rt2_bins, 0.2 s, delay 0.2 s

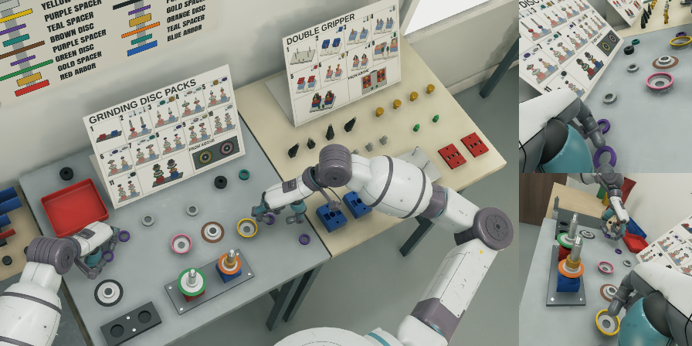R 595 -222 102, -15 9 -98, 50 86 0, 26, tips 24 26 133, 25 90 135, 9 55 93. L 742 212 31, -14 -10 -98, -63 78 1, 12, tips 25 -35 133, 26 -80 135, 9 -54 85. Base. Camera 86 334 1676, 36 -33 -87, -50 -86 11

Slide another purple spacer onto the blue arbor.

0 113 110 108 128 128 128 200 128 128 128 128 128 128 128 128 128 106 110 150 130 129 124 255 129 126 127 129 131 126 128 128 127 128 128 128
